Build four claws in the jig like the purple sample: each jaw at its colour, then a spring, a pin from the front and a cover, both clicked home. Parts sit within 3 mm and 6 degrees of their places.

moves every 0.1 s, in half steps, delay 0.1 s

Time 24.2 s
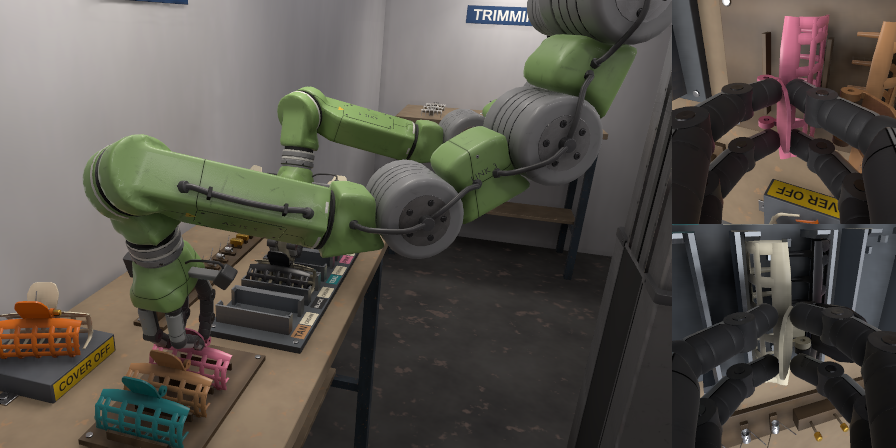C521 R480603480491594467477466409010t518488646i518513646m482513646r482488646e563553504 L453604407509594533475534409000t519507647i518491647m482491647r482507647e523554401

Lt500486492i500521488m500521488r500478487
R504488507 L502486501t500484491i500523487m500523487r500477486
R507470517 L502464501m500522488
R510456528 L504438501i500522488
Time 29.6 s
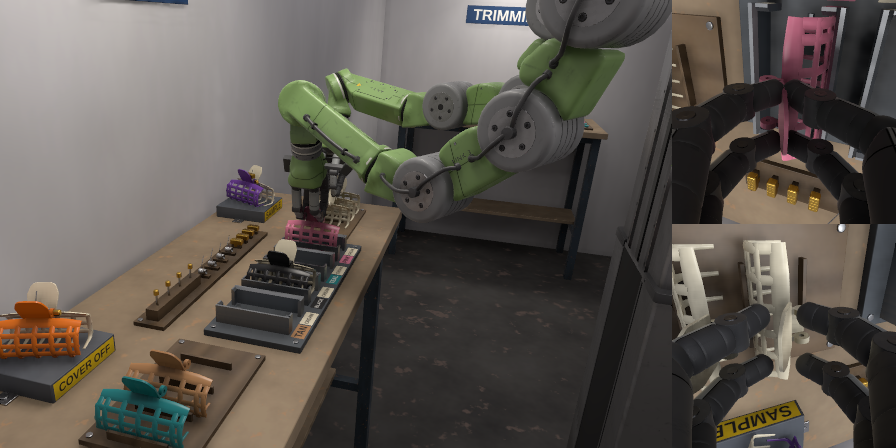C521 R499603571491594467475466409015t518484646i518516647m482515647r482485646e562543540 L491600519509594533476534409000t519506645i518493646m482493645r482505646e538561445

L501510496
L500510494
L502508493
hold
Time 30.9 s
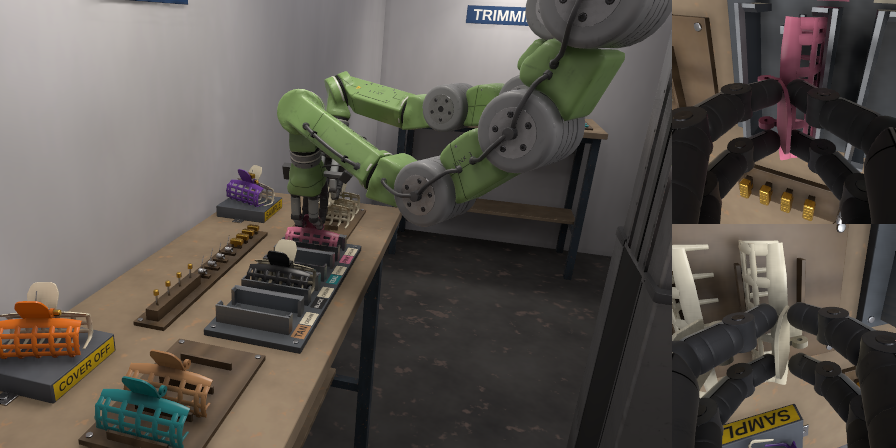C521 R498604570491594467475466409004t518489646i518509647m482509647r482490647e562544539 L491603518509594533476534409001t519508646i518491646m482491646r482508646e539562444

Rt500504500r500505500 Lt500505500i500495500m500495500r500507500
Rt500502499i500494497m500494497r500505498 Lt500506501i500495501m500494501
Rt500509496i500485492m500485492r500514493 Lm500496501r500506501
Rt500514492i500477486m500477486r500522487 Li500497501
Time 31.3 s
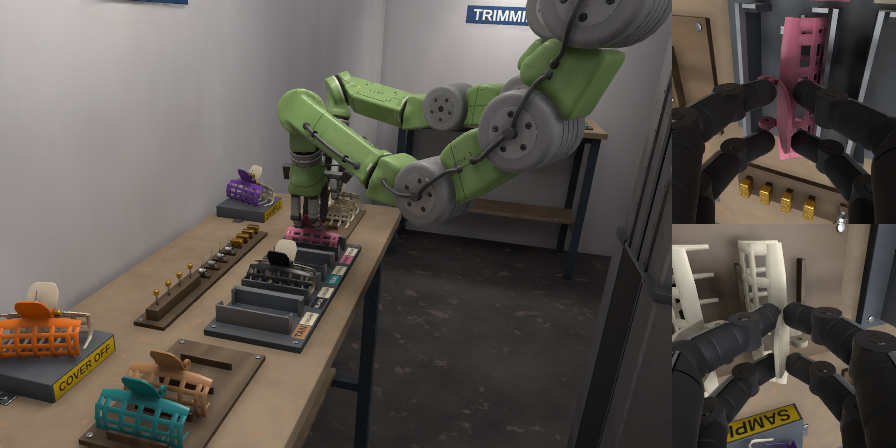C521 R498604570491594467475466409000t518491647i518507647m482507647r482492647e562544539 L491603518509594533476534409011t519513646i518487646m482486646r482513646e539562444

R501494498t500516491i500476486m500476486r500524486 L501496496t500501500
R501474498 L499478488t500501500
R501450498i500477487 L497460476
R503426495 L494450464
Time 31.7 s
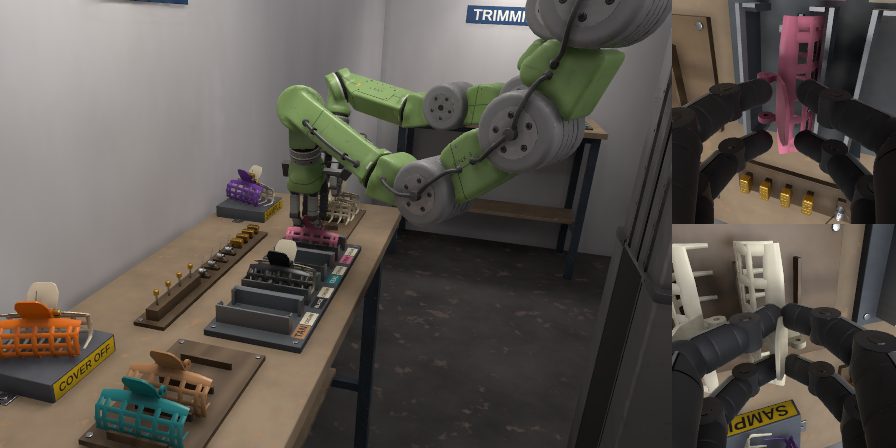C521 R498600570491594467475466409000t518493646i518505646m482506646r482493646e562543539 L490600517509594533476534409014t519515646i518485647m482485646r482515647e539562444

R503410489 L489452453
R498412463 L481464433
R495428437 L475480413
R491456411 L470492401
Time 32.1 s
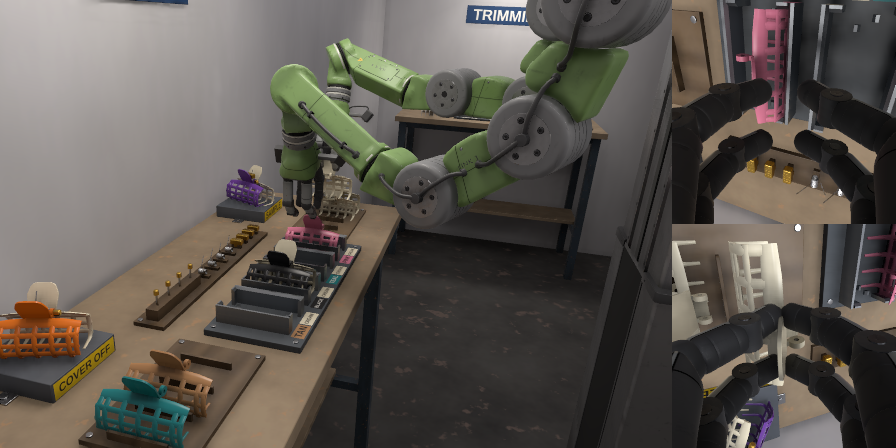C521 R498583565491594468475467409000t518493646i518505646m482506646r482493646e563537537 L487592505508594533476534409015t519515646i518485647m482485646r482515647e538561440

R489480397 L468498395
R488494393 L468500395
R488498393 L468498395
R491502396 L469498397
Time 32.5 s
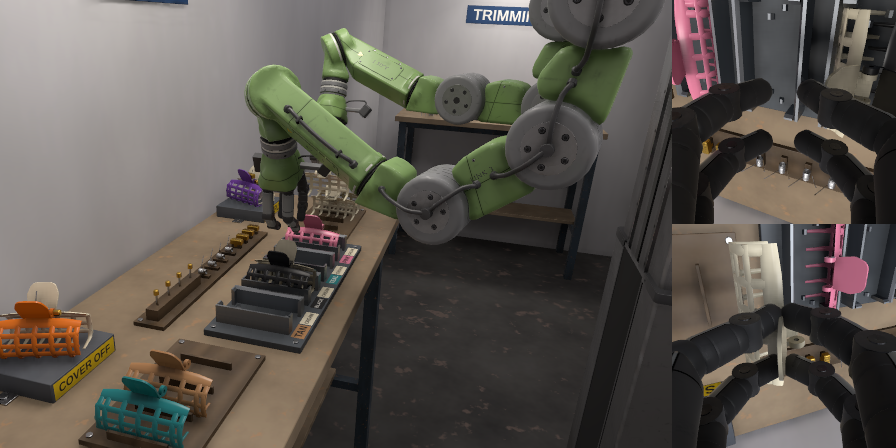C521 R495579544491594468475467409000t518493646i518505646m482506646r482493646e565538527 L480591483508594534476535409015t519515646i518485647m482485646r482515647e537562430

R493508409 L469500397
R495520437e506518477 L468500395e494492479
R497528468 L468500395
R501520487 L469498397
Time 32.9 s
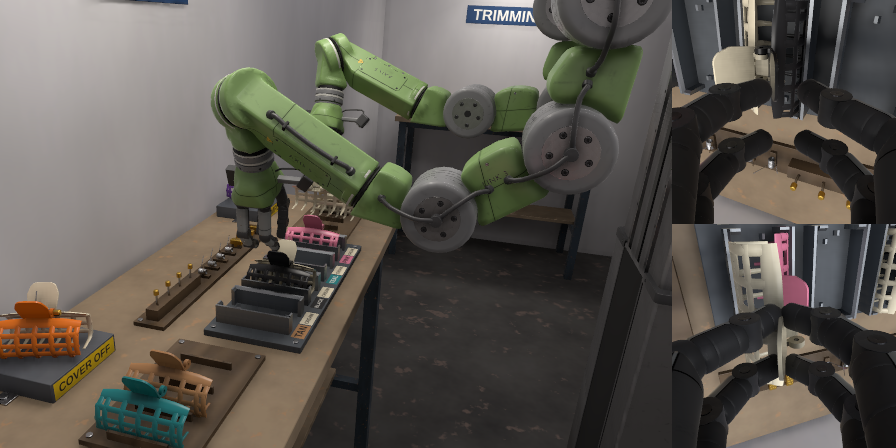C521 R493582528491594468475467409000t518493646i518505646m482506646r482493646e568543519 L472591461509594534476535409015t519515646i518485647m482485646r482515647e536561422

R503508497498500501500 L469498397
L469498399498502501500
R502498501 L471498398
L470498396
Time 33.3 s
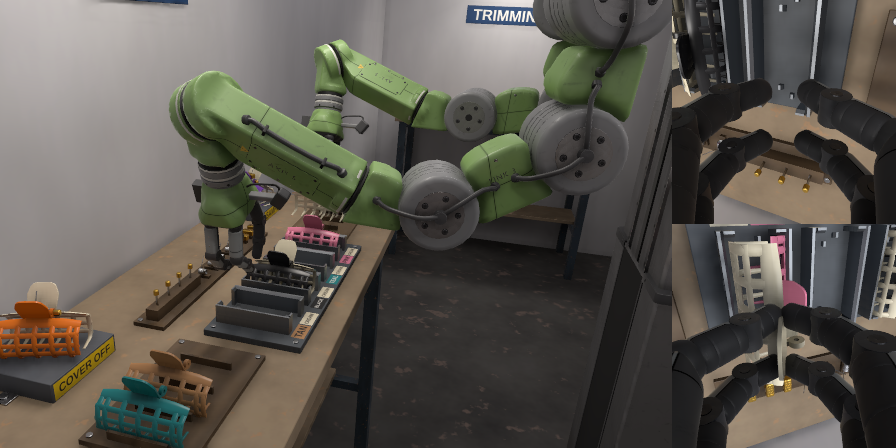C521 R493584527491594467475466409000t518493646i518505646m482506646r482493646e568545519 L465591439509594534475535410015t519515646i518485647m482485646r482515647e533557414

L469498397
L469498397
L469498397
L470496396
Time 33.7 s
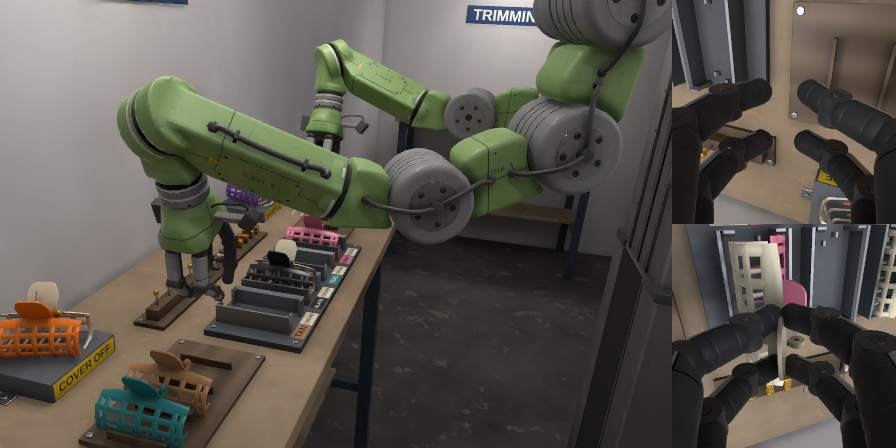C521 R493584527491594467475466409000t518493646i518505646m482506646r482493646e568544519 L458591417509594534475535410015t519515646i518485647m482485646r482515647e527552406

L471496398
L472500402
L472504410
L482516437
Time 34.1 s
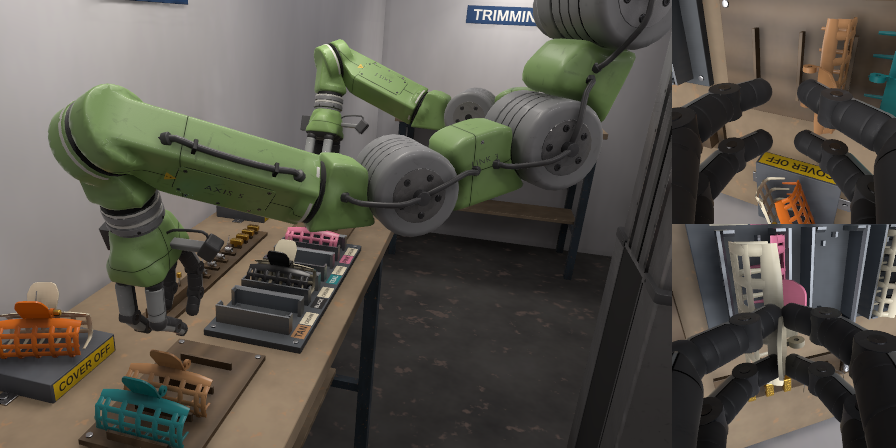C521 R493584527491594467475466409000t518493646i518505646m482506646r482493646e568544519 L451591395509594534475535410015t519515646i518485647m482485646r482515647e519546396

L492524465
L499518488
hold
hold
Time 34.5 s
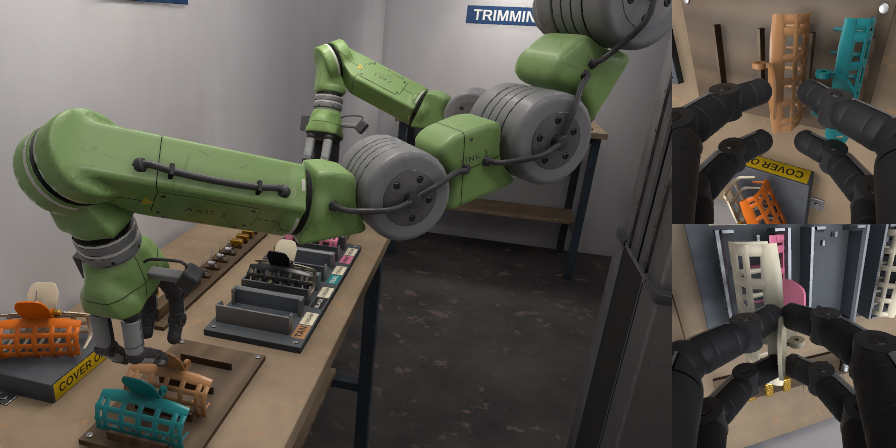C521 R493584527491594467475466409000t518493646i518505646m482506646r482493646e568544519 L449595388509594533475535409015t519515646i518485647m482485646r482515647e516545391

hold
hold
hold
R502500501 L503498503
R503500503 L504498505
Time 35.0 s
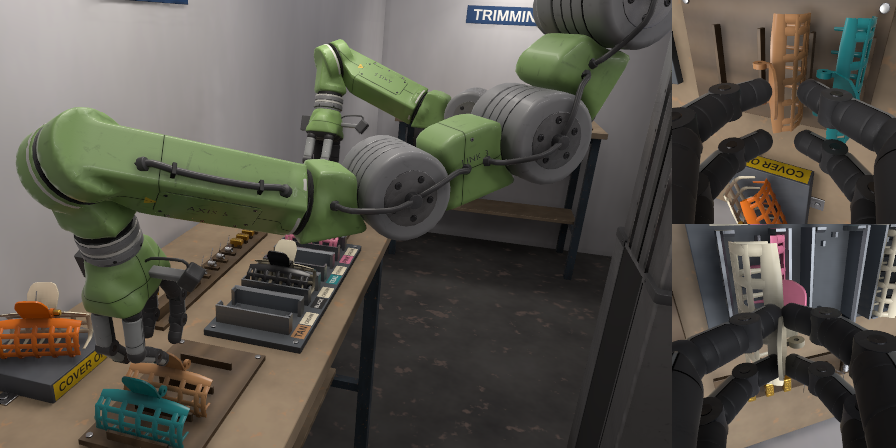C521 R493584527491594467475466409000t518493646i518505646m482506646r482493646e568544519 L449595388509594533475534409015t519515646i518485647m482485646r482515647e516545392

R504500505
hold
hold
hold
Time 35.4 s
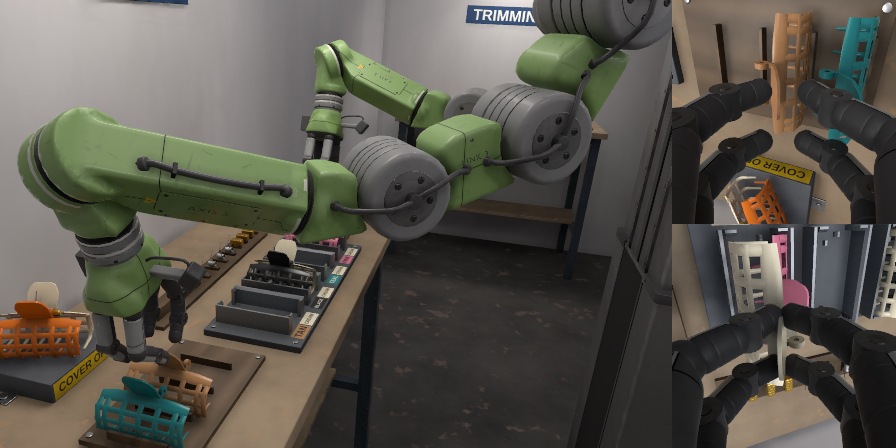C521 R493584527491594467475466409000t518493646i518505646m482506646r482493646e568545519 L449595389509594533475534409015t519515646i518485647m482485646r482515647e516546392

R502508499 L504508507
R501518498 L506518513
R501524498 L506522515
R502526499 L506520513
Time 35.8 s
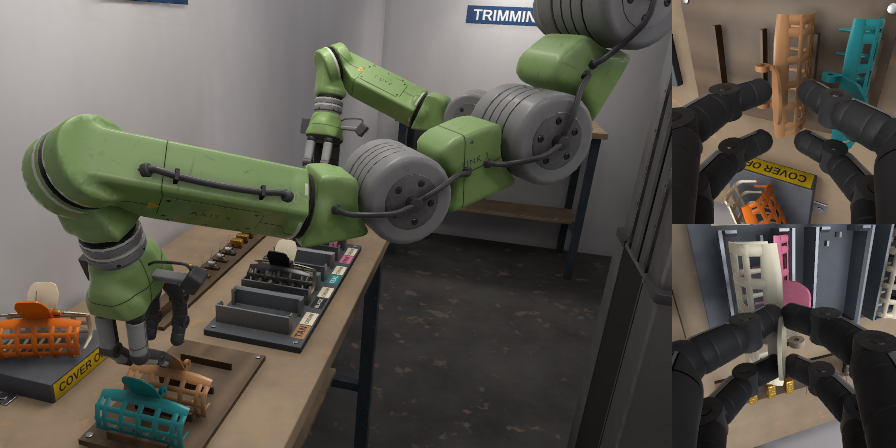C521 R493586527491594467475466409000t518493646i518505646m482506646r482493646e568546519 L449597390509594533475534409015t519515646i518485647m482485646r482515647e517547392

R504528501 L506518513
R504528501 L505516511
R502528501 L505516511
R502524501 L505514511
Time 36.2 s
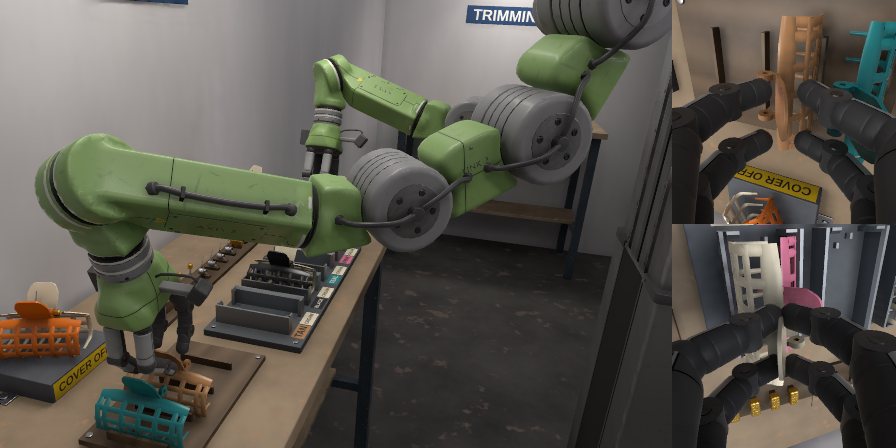C521 R493593527491594467475466409000t518493646i518505646m482506646r482493646e569549519 L450602392509594533475534409015t519515646i518485647m482485646r482515647e518550394

R502514501
hold
L502498501
hold
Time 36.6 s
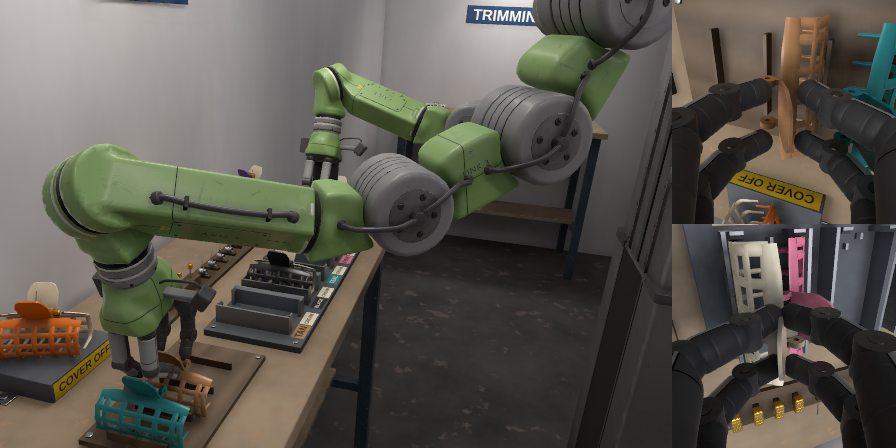C521 R493596527491594467475466409000t518493646i518505646m482506646r482493646e569551518 L450604394509594533475534409015t519515646i518485647m482485646r482515647e518551395

R502500499
R502506501
R502510501
R502514501498502501500
R502514501
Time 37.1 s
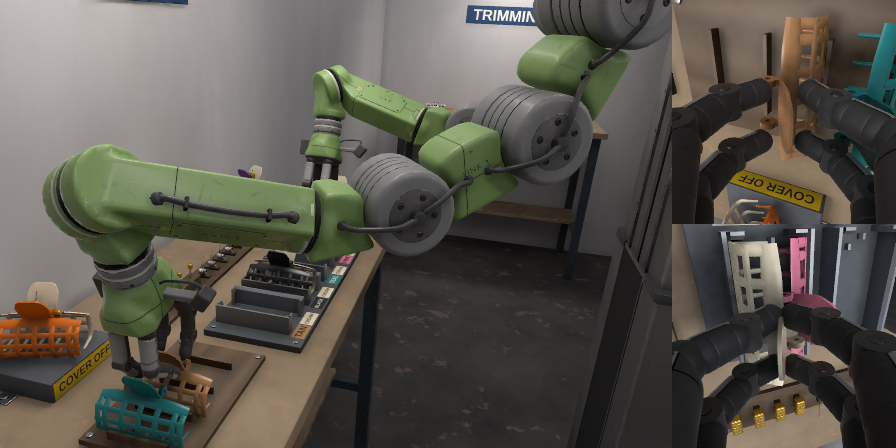C521 R493597527491594467475466409000t518493646i518505646m482506646r482493646e569551518 L450604394509594533475534409015t519515646i518485647m482485646r482515647e518551395

R505512503
R505512503501500502500
R503512503
R504510505
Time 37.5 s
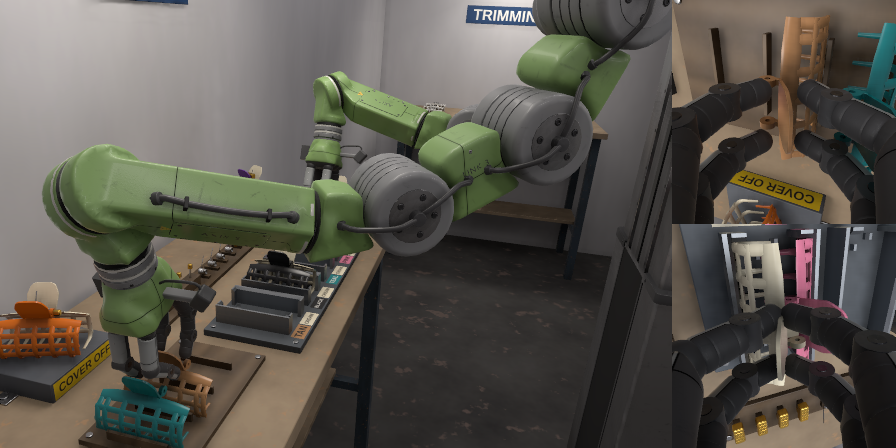C521 R493600527490594466475465410000t518493646i518505646m482506646r482493646e570553518 L450604394509594533475534409015t519515646i518485647m482485646r482515647e519551395

R504510505
R504508505i500478488m500478488r500524486
R503504503
hold
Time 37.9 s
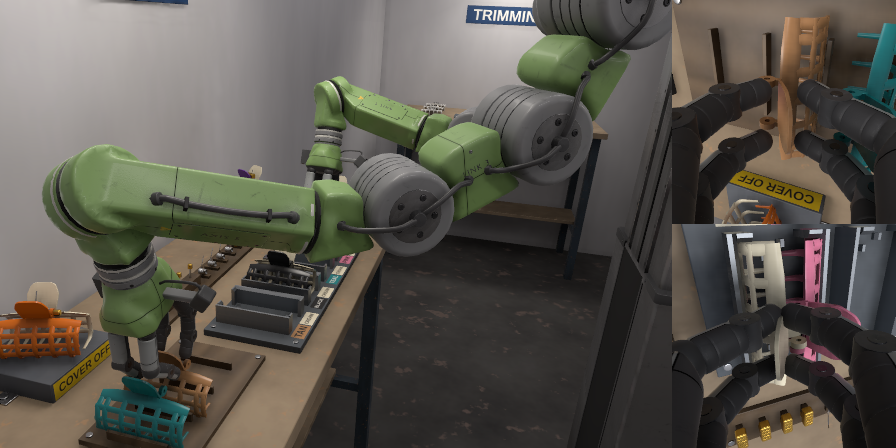C521 R493603528490594466475465410000t518493646i518506646m482506646r482493646e570554518 L450604394509594533475534409015t519515646i518485647m482485646r482515647e519551395

hold
Rt500511494i500483491m500483491r500518490 Lt500497500i500503500m500502500r500497500
Rt500504498i500494497m500494497r500507497 Lt500495500i500505500m500504500r500495500
Rt500499500i500501500m500501500r500499500 Li500505500r500495500
Rt500499500i500501500m500501500r500499500 Lt500495500i500505500m500504500r500495500
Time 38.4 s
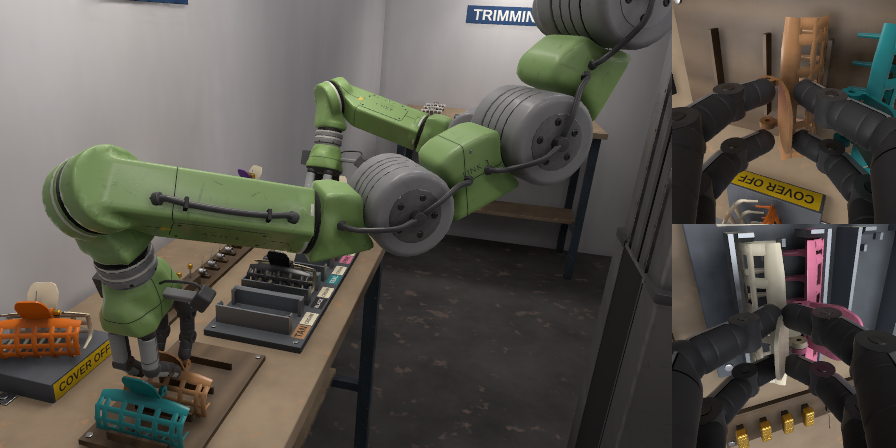C521 R493603528490594467475465410000t518492646i518506646m482507646r482492646e570554518 L450604394509594533475534409008t519512647i518488647m482487646r482512647e518551395

Rt500498500i500501500m500501500r500499500 Lt500495500i500505500m500504500r500495500
Rt500498500i500502500m500502500r500498500 Lt500495500i500505500m500504500r500495500
Rt500494500i500507500m500507500r500494500 Lt500498500i500503500m500504500r500495500
Ri500508500m500507500 Li500503499m500501500r500498499
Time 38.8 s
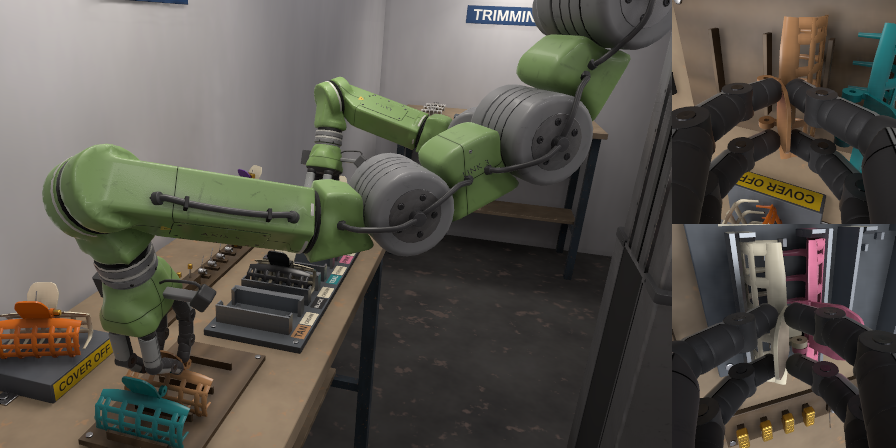C521 R493603528490594467475465410003t518489646i518509647m482509647r482490647e570554518 L450604394509594533475534409000t519507647i518491648m482491647r482508647e518551395

Rt500497500i500506500 Lt500493497i500512495m500509496r500490495
Lt500486493i500521489m500518490r500481489
R503496503 L504494501t500482490i500526485m500524487r500476486
R505480511t500500501 L504474501i500525486m500522488
